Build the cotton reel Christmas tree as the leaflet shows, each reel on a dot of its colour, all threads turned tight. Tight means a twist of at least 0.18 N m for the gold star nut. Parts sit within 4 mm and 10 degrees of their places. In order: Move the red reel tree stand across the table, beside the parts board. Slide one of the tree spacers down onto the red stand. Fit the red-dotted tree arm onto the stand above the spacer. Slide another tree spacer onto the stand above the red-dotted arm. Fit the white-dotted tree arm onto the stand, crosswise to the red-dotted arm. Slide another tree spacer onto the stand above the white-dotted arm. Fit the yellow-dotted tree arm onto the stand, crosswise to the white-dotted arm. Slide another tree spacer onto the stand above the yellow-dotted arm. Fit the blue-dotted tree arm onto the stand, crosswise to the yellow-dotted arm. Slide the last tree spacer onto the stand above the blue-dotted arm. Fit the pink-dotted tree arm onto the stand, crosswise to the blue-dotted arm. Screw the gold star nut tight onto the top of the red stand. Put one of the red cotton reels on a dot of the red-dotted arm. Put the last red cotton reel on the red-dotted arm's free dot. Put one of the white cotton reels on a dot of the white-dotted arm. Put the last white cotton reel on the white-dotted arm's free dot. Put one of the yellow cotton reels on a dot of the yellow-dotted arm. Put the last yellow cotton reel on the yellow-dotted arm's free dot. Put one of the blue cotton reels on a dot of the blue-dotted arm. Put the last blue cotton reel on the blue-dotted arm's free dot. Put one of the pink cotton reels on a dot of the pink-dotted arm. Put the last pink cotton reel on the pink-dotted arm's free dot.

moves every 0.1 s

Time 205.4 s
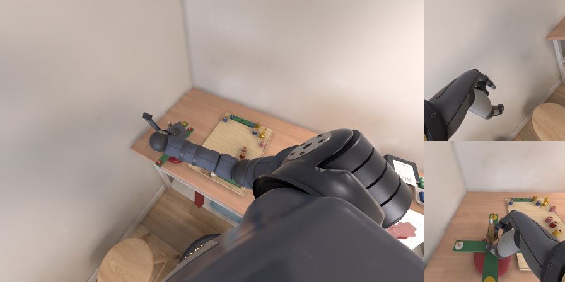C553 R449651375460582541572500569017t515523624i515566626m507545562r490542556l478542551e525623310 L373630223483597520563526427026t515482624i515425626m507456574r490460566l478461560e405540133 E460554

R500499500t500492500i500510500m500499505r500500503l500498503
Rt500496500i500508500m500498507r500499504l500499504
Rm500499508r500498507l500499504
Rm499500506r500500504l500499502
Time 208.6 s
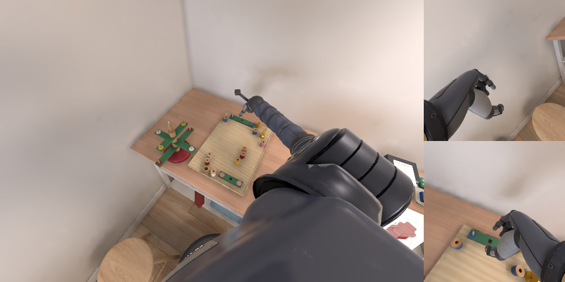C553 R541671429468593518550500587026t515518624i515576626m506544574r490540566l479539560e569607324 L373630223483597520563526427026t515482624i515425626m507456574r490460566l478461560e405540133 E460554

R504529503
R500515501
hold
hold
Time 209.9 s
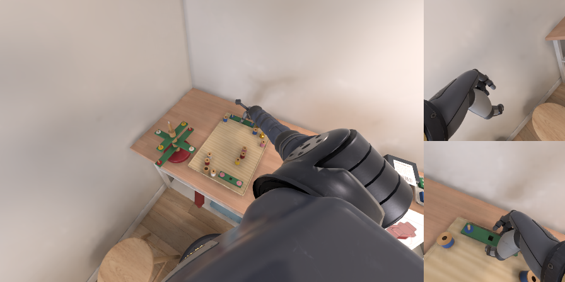C553 R543686431469593517549500587026t515518624i515576626m506544574r490540566l479539560e558607329 L373630223483597520563526427026t515482624i515425626m507456574r490460566l478461560e405540133 E460554

R500511500
R500505499
hold
hold
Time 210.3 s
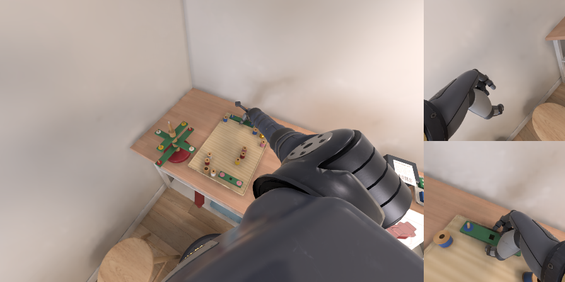C553 R543688432469593518549500587026t515518624i515576626m506544574r490540566l479539560e556607331 L373630223483597520563526427026t515482624i515425626m507456574r490460566l478461560e405540134 E460554

hold
R500502500499500500500t500504500i500495499
Rt500505500i500494500
Ri500495500
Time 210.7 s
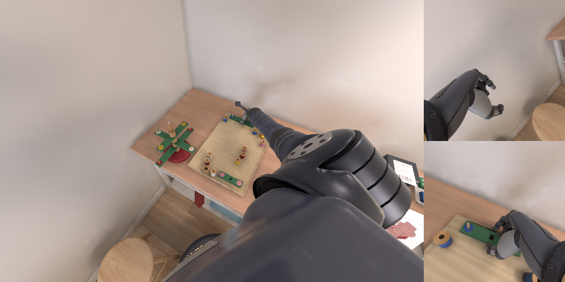C553 R543688432469593518549500587023t515521624i515574625m506544574r490540566l479539560e555607331 L373630223483597520563526427026t515482624i515425626m507456574r490460566l478461560e405540133 E460554

Rt500504500i500495500
Rt500503500i500494500
Rt500503500i500497500
Rt500504500i500499499
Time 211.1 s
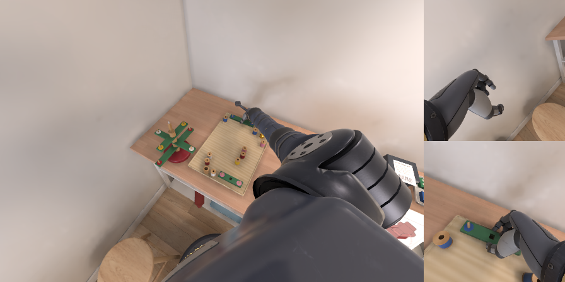C553 R544688432469593518549500587018t515525624i515572626m506544574r490540566l479539560e555607331 L373630223483597520563526427026t515482624i515425626m507456574r490460566l478461560e405540133 E460554

Rt500504500i500499499
Rt500504500
Rt500504500i499500500
Rt500504499i500495499
Rt501513496i501485497m500500497r500500498l500501498
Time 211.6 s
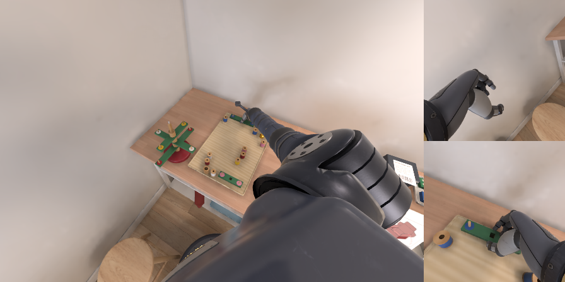C553 R543688432469593518549500587015t515529624i515574625m506544574r490540566l479539560e555607331 L373630223483597520563526427026t515482624i515425626m507456574r490460566l478461560e405540134 E460554

Rt502522492i503475493r500500497l501500497
Rt502523492i503472492m500500497l501500497
Rt502522492m500500497r500500497l501501497
Ri504473492m500500497r500500497l501500497
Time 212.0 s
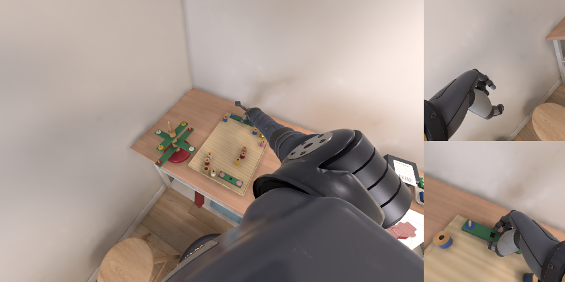C553 R543688432469593518549500587012t515531624i514572625m506544570r490540563l479539556e555607331 L373630223483597520563526427026t515482624i515425626m507456574r490460566l478461560e405540133 E460554

R500501498m500500497l500500498
R500493498m500500497r500500497l500500498
R497484500
R487474505m500500497r500501497l500501498e512497498
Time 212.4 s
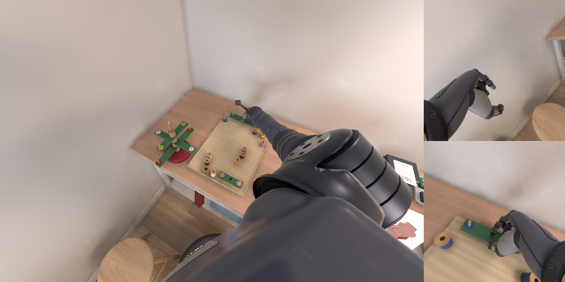C553 R543686431469594517549500587012t516531624i516572625m506544567r490540560l479539554e558607329 L373630223483597520563526427026t515482624i515425626m507456574r490460566l478461560e405540133 E460554

R475470508t501519493i502477493m500500497l500501498
R465468508t501511497i501484497r500501498
R459467505t501509497i501487497m500501498l500501499
R458466495t501509498i501488498r499501499l500501499
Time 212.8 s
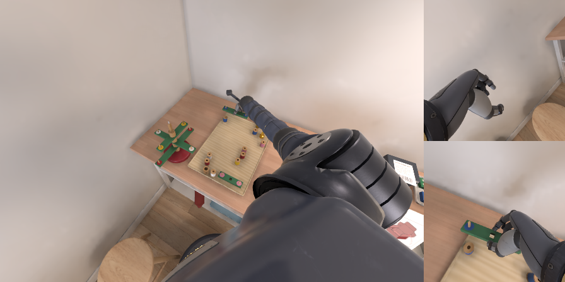C553 R529671434469594517549500587013t515530624i516571625m506544564r490541557l479541552e558606330 L373630223483597520563526427026t515482624i515425626m507456574r490460566l478461560e405540133 E460554

R458464484t501513497i501486497
R460464476t502516496i502484496r499501499
R460464473t502519494i502481495r500502499
R459466472t502521493i503479494e497504497
